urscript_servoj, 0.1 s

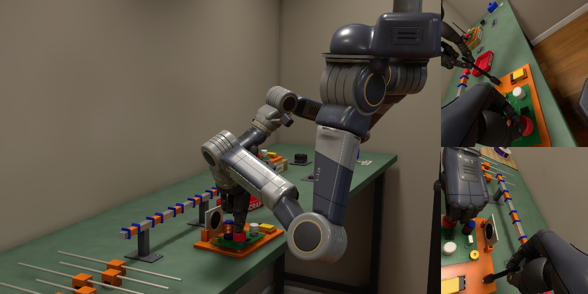R joints 42 55 -83 110 49 -71 15, 439 -40 139, 0 0 -100, 69 72 0, 0, tips 11 38 124, 19 54 126, 6 45 70, -9 42 62, -22 40 57. L joints 67 22 -77 109 55 -92 -55, 368 115 67, 1 0 -100, -19 98 0, 0, tips 15 -38 124, 17 -52 124, 7 -44 74, -10 -41 66, -22 -39 60. Torso joints 623. Base. Camera -262 1385 533, 47 -86 -19, -88 -48 1
servoj([0.7325, 0.9615, -1.4516, 1.9214, 0.8471, -1.2401, 0.2653]) # right
rq_move(255) # right
set_thumb([0.011, 0.038, 0.124]) # right
set_index([0.019, 0.054, 0.126]) # right
set_middle([0.006, 0.045, 0.070]) # right
set_ring([-0.009, 0.042, 0.062]) # right
set_little([-0.022, 0.040, 0.057]) # right
servoj([1.1765, 0.3860, -1.3379, 1.8969, 0.9594, -1.6027, -0.9533]) # left
rq_move(255) # left
set_thumb([0.015, -0.038, 0.124]) # left
set_index([0.017, -0.052, 0.124]) # left
set_middle([0.007, -0.044, 0.074]) # left
set_ring([-0.010, -0.041, 0.066]) # left
set_little([-0.022, -0.039, 0.060]) # left
set_torso([0.623])
set_base([0.000, 0.000, 0.0000])

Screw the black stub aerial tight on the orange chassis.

servoj([0.7294, 0.9637, -1.4488, 1.9185, 0.8497, -1.2413, 0.2651]) # right
rq_move(254) # right
set_thumb([0.022, 0.056, 0.117]) # right
set_index([0.019, 0.038, 0.119]) # right
set_middle([0.006, 0.045, 0.069]) # right
set_ring([-0.009, 0.042, 0.063]) # right
set_little([-0.021, 0.040, 0.057]) # right
servoj([1.2026, 0.3604, -1.3587, 1.8669, 0.9456, -1.5878, -0.9913]) # left
set_thumb([0.018, -0.035, 0.126]) # left
set_index([0.016, -0.056, 0.126]) # left
set_middle([0.007, -0.043, 0.074]) # left
set_torso([0.622])
set_base([0.000, 0.000, -0.0003])
